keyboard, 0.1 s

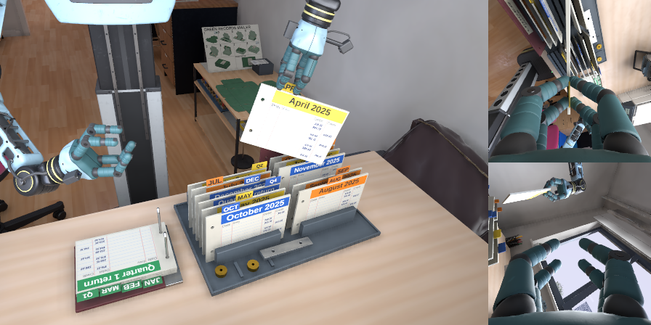R -220 400 588, 88 -48 -3, -48 -87 -14, 26, tips 18 -21 131, 19 21 131, -19 21 131, -19 -21 131. L 116 311 714, -26 96 -7, -1 -8 -100, 0, tips 19 5 130, 19 -6 130, -19 -6 130, -19 6 130. Base. Camera 1438, 4 59 81, 100 -6 0

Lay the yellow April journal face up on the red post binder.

R> d3 r7 s1 q2 l1 L> a22 r10 s3 k5 e7 j4
